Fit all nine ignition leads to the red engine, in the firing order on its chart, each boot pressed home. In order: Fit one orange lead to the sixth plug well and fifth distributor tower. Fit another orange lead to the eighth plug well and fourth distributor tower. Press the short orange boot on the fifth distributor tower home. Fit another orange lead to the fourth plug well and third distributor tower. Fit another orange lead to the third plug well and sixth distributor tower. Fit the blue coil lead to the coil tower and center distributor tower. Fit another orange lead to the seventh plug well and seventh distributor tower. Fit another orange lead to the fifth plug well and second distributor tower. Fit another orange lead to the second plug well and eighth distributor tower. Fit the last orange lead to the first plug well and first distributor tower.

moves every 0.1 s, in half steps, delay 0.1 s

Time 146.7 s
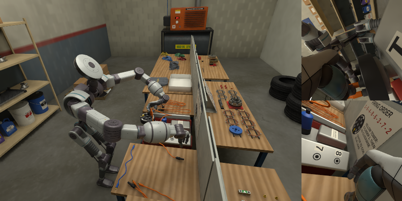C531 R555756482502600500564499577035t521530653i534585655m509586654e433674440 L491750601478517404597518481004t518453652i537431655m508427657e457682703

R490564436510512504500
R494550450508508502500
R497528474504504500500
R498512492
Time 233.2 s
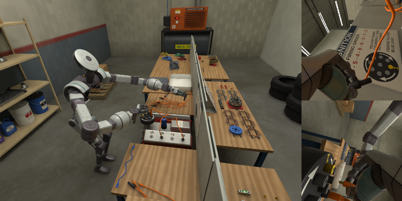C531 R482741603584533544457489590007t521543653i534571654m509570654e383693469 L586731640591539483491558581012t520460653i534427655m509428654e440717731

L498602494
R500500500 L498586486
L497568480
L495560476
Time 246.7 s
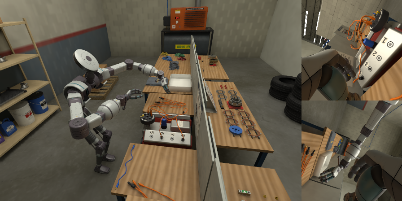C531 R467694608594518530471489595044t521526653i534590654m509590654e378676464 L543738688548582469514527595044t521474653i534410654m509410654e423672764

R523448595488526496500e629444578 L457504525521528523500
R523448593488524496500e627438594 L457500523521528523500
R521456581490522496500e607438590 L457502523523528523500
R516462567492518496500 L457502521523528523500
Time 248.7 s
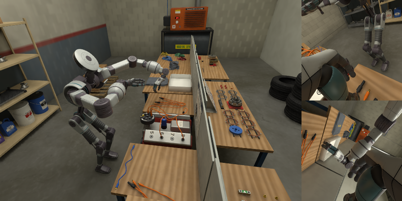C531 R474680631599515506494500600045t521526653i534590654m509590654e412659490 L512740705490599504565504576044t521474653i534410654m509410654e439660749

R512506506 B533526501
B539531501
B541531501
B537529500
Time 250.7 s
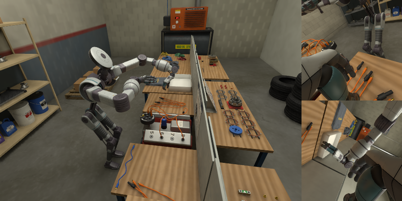C531 R503681647599516507493500600045t521526653i534590654m509590654e440659504 L540746720489599503565505576039t521472653i534412654m509412654e467662764

L496582504t501487497i499505499m500505498
L496588504t500499500i500501500m500501500
L498584502t500494499i500503500m500503500e512532486
L500570500t501485496i499508498m500508498
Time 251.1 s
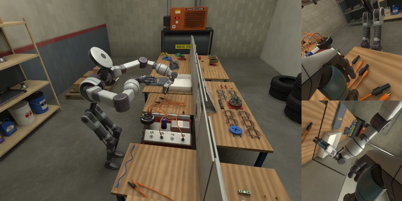C531 R503681647599516507493500600045t521526653i534590654m509590654e440659504 L540764721489599503565505576031t522466652i534414654m509415654e469670762

L500554500t500502500i500499500m500499500
L498530500t500508502i500498501m500497501
L500510500m500495502
L500498500
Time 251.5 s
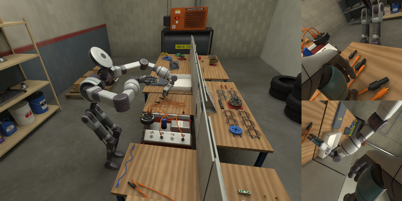C531 R503681647599516507493500600045t521526653i534590654m509590654e440659504 L540771721489599503565505576033t522468653i533414655m509414654e470673760

hold
L496502502t500497500i500502500m500502500
L480518511t500495499
L459536525t501486497i500506499m500505498
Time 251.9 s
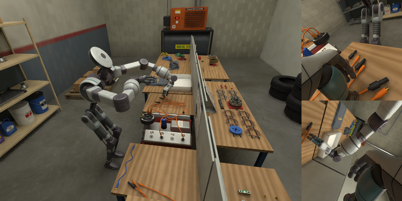C531 R503681646599516507493500600045t521526653i534590654m509590654e440659504 L538773722489599504565504576031t522467653i533416655m509416654e469674762

L451546528t500499500i500501500m500501500e467522543
L457542527t500493499i500504499m500504499e471528537
L473534517t499506501i500499500m500499501
L488524508
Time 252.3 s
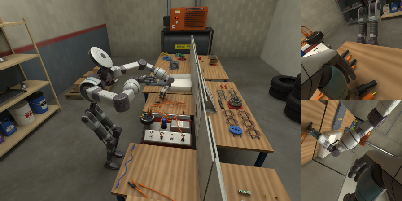C531 R503681647599516507493500600045t521526653i534590654m509590654e440659504 L529781727489599503565504576022t522461652i533419654m509419654e463678769

L494522502
L496522500
L498524502
L498522502
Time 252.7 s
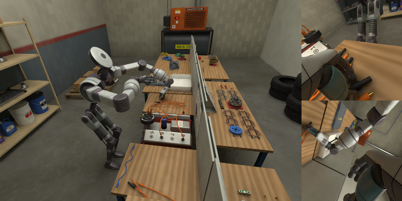C531 R503681646599516507493500600045t521526653i534590654m509590654e440659504 L528786727489599503565505576028t521466653i533418654m509417654e463680769

L500514502
Lt500502501
hold
hold
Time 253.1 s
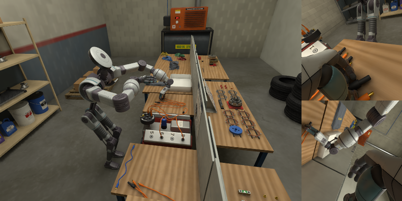C531 R503681646599516507493500600045t521526653i534590654m509590654e440659504 L528786727490599504565504576028t521466653i533418654m509417654e463680769

L498510502
L498506502t500500501m500501501
L500504502t500496500i500503500m500504500
Lm500505500
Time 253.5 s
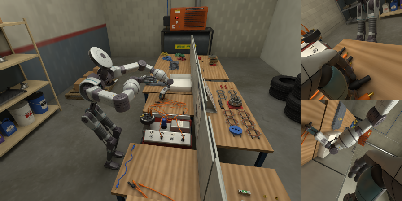C531 R503681646599516507493500600045t521526653i534590654m509590654e440659504 L528786727490599504565504576027t521465653i533418654m509418655e463680769

Lt500495500i500504501m500506500
Lt500495500i500504500m500505500
Li500504500m500505500
Lt501494500i500506500m500505500
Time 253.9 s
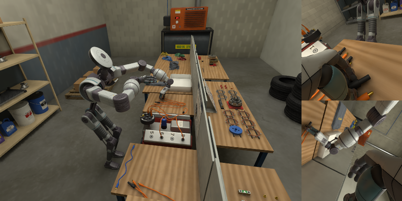C531 R503681647599516507493500600045t521526653i534590654m509590654e440659504 L528786728490599504565504576019t521463654i533423655m509425655e463680769

L498506500t501497499i500501500m500501500
Lt502484495i499505498m500505497
Lt503471490i498510496m499511495
Lt504464485i498516493m499515492
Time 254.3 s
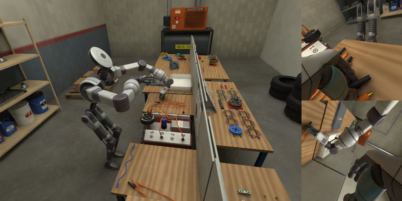C531 R503681647599516507493500600045t521526653i534590654m509590654e440659504 L528786728490599504565504576014t521459653i533424655m509427654e463680769

Li498517494m499515493
Lt504467487
hold
Lm498515493
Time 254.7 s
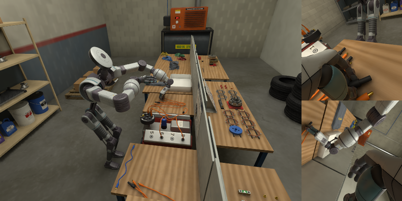C531 R503681647599516507493500600045t521526653i534590654m509590654e440659504 L528786728489599503565504576012t521458653i535424654m510427654e463680769

L500500500
L500480500
L500458500
L500442500
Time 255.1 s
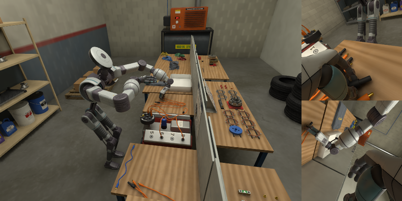C531 R504681647599516507493500600045t521526653i534590654m509590654e440659504 L528782728489599503565504576012t521458653i534424655m509427654e462678770

L498440498498498502500
L502436492492496502500
L507436484484492501500e488480514
L509434474476488501500
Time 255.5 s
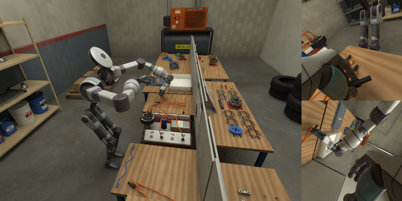C531 R503681647599516507493500600045t521526653i534590654m509590654e440659504 L529768725489599497563509577012t521458653i534424655m509427654e459674773

L509432466470484501500
L509430462466482501500
L509432462464482501500
L509432462464482501500
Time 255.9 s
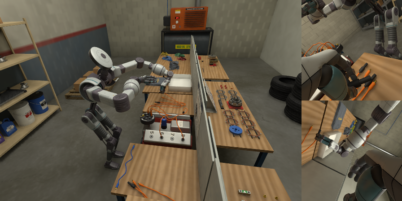C531 R503681647599516507493500600045t521526653i534590654m509590654e440659504 L531754717490596474553527580012t521458653i534424655m509427654e454674778

L509432460464482501500
L509434462464482501500
L507434462464482501500e477502519
L507432462464482501500
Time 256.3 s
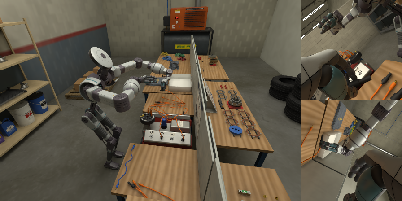C531 R503681647599516507493500600045t521526653i534590654m509590654e440659504 L533739708495586450542547577012t521458653i534424655m508427654e450675782

L507432464464482501500
L505434472464482501500
L503430478464480501500
L500426488464480501500
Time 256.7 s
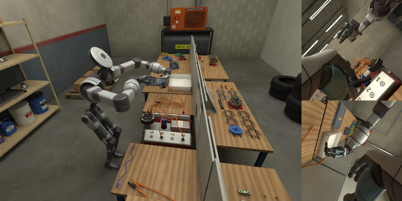C531 R503681647599516507493500600045t521526653i534590654m509590654e440659504 L535725701502573432533564570012t521458653i534424655m508427654e446676785

L498424496464482499500
L498422500464482499500e463502525
L498422502464482501500
L498422502464482501500
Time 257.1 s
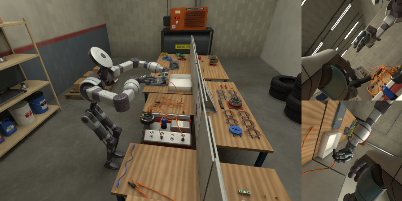C531 R503681647599516507493500600045t521526653i534590654m509590654e440659504 L535706699513552415523581553012t521458653i534424655m508427654e436677792

L496426502464482501500
L496422502464482499500
L496422502464480499500
L496422500464482501500
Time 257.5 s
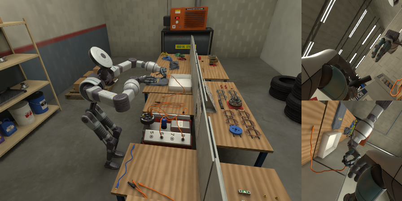C531 R503681647599516507493500600045t521526653i534590654m509590654e440659504 L535688699525529408517592534012t521458653i534424655m508427654e429678796

L496422500464482501500
L496424500464482501500
L496424500466480499500e478496511
L496428498468482499500e482492509
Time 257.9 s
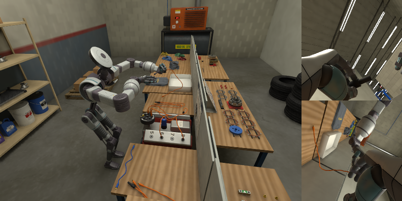C531 R503681647599516507493500600045t521526653i534590654m509590654e440659504 L535671699538506408513598512012t521458653i534424655m508427654e423678799

L496434498470484499500
L498450498476488499500
L498460500482490499500
L498466500484492499500
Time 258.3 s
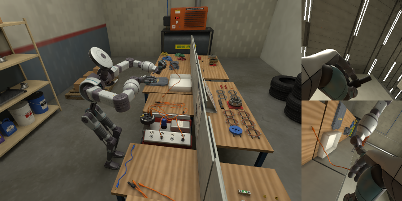C531 R503681647599516507493500600045t521526653i534590654m509590654e440659504 L535658699546490412513599496012t521458653i534424655m508427654e421678800

L498468500484492499500
L498468498486492500500
L498464498486492500500
L498460498486494500500
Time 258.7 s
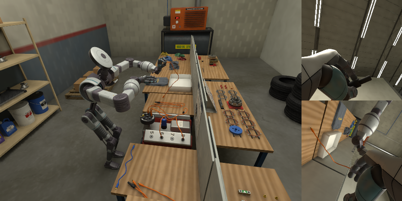C531 R503681647599516507493500600045t521526653i534590654m509590654e440659504 L535651699551481416514598486012t521458653i534424655m508427654e420678800

L500458498488494500500
L500456498490494500500
L498456498492496500500
L498454500
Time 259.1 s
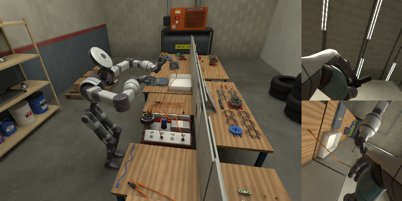C531 R503681647599516507493500600045t521526653i534590654m509590654e440659504 L535642699554475420514597480012t521458653i534424655m508427654e421678800

L498452500
L500452500
L500450500
L498436500
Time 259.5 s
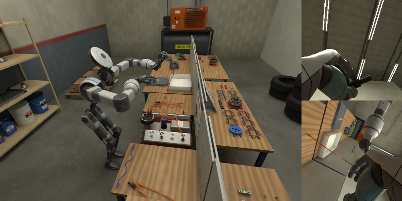C531 R503681647599516507493500600045t521526653i534590654m509590654e440659504 L535631699554475420514597479012t521458653i534424655m508427654e421676800

R502500504500498500500t500499500i500501500m500501500 L494416498e502482500
R509500526500492500500t500497500i500503500m500503500 L492400496e504478498
R518500553500484500500 L490392494e508480496
R527502577500478500500 L490390496498498500500e510480494
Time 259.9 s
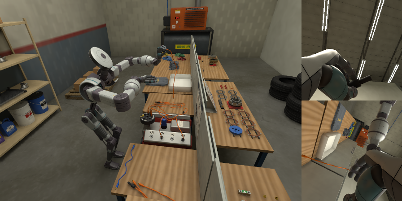C531 R505681652598516512488500599049t521524653i534593654m509593654e442659507 L534611698554475420514597479012t521458653i534424655m508427654e422672799

R533504589500474500500 L492390498
R535502593500472500500 L492388496
R533504593500472500500 L490390494
R533500593500472500500 L488386494
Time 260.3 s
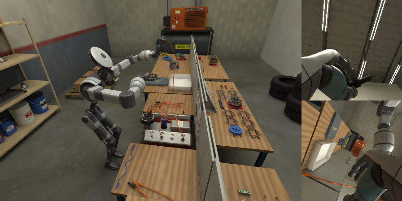C531 R512682672594516530469500595050t521523653i534593654m509593654e452659519 L532588697555474420514597479012t521458653i534424655m508427654e426668797

R533500593500470500500 L488388496
R535500593500470500500 L490388496
R535502591500472500500 L490392496e525458479
R529502577502478500500 L492406496
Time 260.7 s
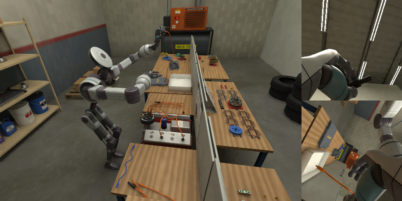C531 R519682693586516549451500587050t521523653i534593654m509593654e460657534 L530565695555475420514597479012t521458653i534424655m508427654e432662793

R522502559500482500500 L492424498
R511498532 L496458498
R504498510500496500500 L498484500
hold
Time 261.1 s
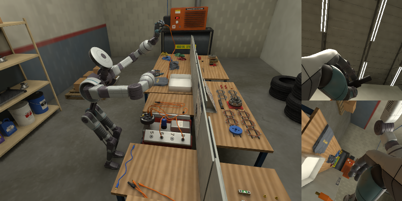C531 R521682701582516556444500583050t521523653i534593654m509593654e463656541 L529554695555474420514597478012t521458653i534424655m508427654e434658791

hold
hold
hold
hold
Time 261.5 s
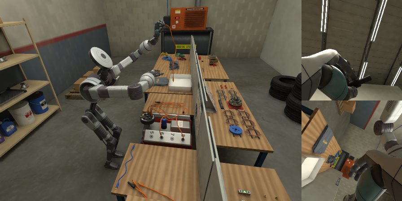C531 R521682701581516556443500582050t521523653i534593654m509593654e463656541 L529554695555474421514597478012t521458653i534424655m508427654e435658791

hold
hold
hold
hold
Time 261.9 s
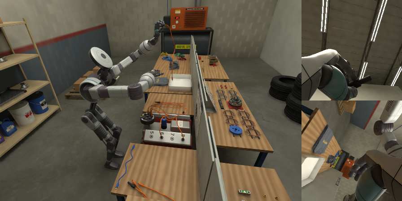C531 R521682701581516556444500583050t521523653i534593654m509593654e463656541 L529554695555474421514597478012t521458653i534424655m508427654e435658791

hold
hold
hold
hold
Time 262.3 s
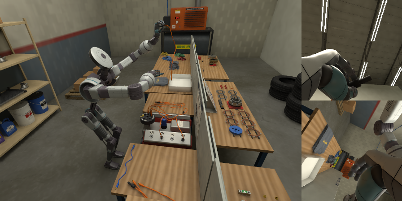C531 R521682701581516556444500583050t521523653i534593654m509593654e463656541 L529554695555474421514597478012t521458653i534424655m508427654e435658791

hold
hold
hold
hold
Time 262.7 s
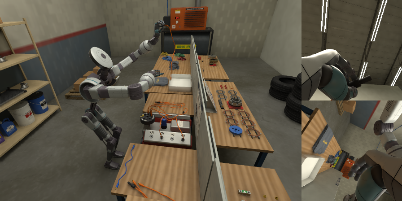C531 R521682701581516556444500583050t521523653i534593654m509593654e463656541 L529554695555474421514597478012t521458653i534424655m508427654e435658791

hold
hold
hold
hold
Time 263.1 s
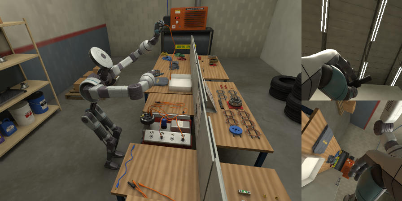C531 R521682701581516556444500583050t521523653i534593654m509593654e463656541 L529554695555474421514597478012t521458653i534424655m508427654e435658791

hold
hold
hold
hold
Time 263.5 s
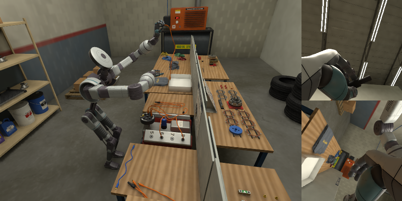C531 R521682701581516556444500583050t521523653i534593654m509593654e463656541 L529554695555474421514597478012t521458653i534424655m508427654e435658791

hold
hold
hold
hold
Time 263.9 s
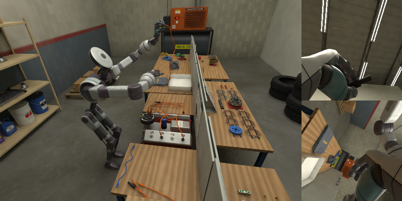C531 R521682701581516556444500583050t521523653i534593654m509593654e463656541 L529554695555474421514597478012t521458653i534424655m508427654e435658791

hold
hold
hold
hold
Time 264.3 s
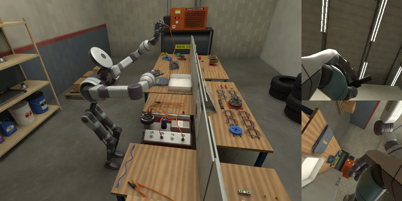C531 R521682701581516556444500583050t521523653i534593654m509593654e463656541 L529554695555474421514597478012t521458653i534424655m508427654e435658791

hold
hold
hold
hold
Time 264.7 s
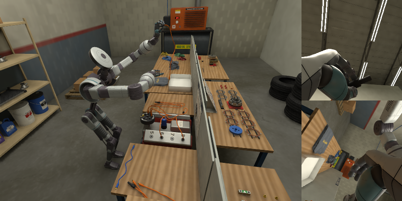C531 R521682701581516556444500583050t521523653i534593654m509593654e463656541 L529554695555474421514597478012t521458653i534424655m508427654e435658791

hold
hold
hold
hold
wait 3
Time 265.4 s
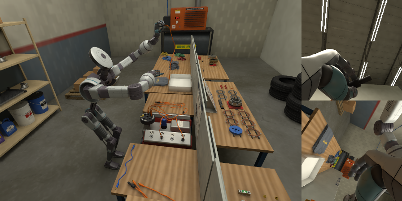C531 R521682701581516556444500583050t521523653i534593654m509593654e463656541 L529554695555474421514597478012t521458653i534424655m508427654e435658791

hold
hold
hold
hold
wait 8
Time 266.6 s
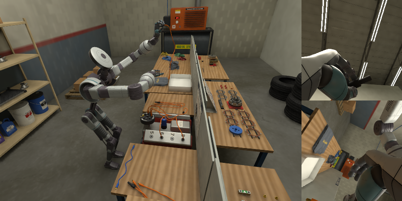C531 R521682701581516556444500583050t521523653i534593654m509593654e463656541 L529554695555474421514597478012t521458653i534424655m508427654e435658791

hold
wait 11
R516512493500490500500t500504500i500498500m500498500
R533524485498480500500t500505500i500495500m500495500
R547536478498472500500
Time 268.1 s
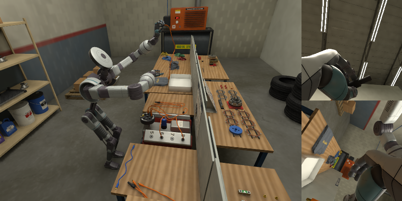C531 R523684700579516559440500580048t521524653i534592654m509592654e463656541 L529554695555474421514597478012t521458653i534424655m508427654e435658791

R553542474498468500500t501506499i500498500m500498500
R557546472498466500500t502518496i499493499m500493498
R557542476496466500500t500499500i500499500m500499500
R555538486496470500500t499495501
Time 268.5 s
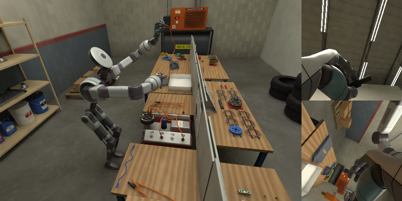C531 R534692696563516576423501564029t522537652i533586654m509586653e464658544 L529554695555474421514597478012t521458653i534424655m508427654e435658791

R548532500498478500500
R540522515498486500500
R531512527498492500500i500501500
R525502535
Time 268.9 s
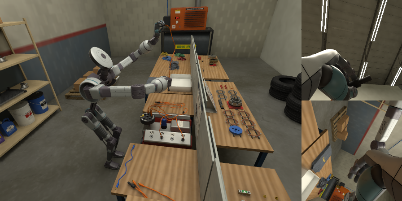C531 R543698697550518585414502551039t521528653i534587654m509588654e468662556 L530554695555474421514597478012t521458653i534424655m508427654e435658791

R519502535
R511500522
hold
hold
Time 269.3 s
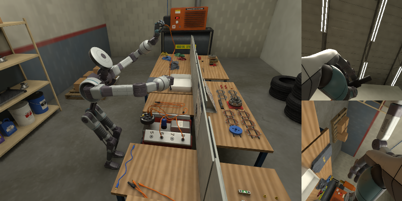C531 R546698702550518585414503550040t521528653i534588654m509588654e470663562 L529554696555474421514597478012t521458653i534424655m508427654e434658791

hold
R500500500
hold
R500500502
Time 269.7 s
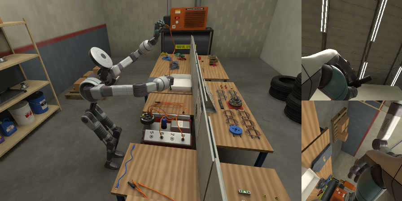C531 R546698702550518585414503551040t521528653i534588654m509588654e470663561 L529554695555474421514597478012t521458653i534424655m508427654e435658791

Rt500501500
R500498502498500504500t500505500i500496500m500496500
R502496504492500510500t500506500
R502494504490500512500i500496500m500496500
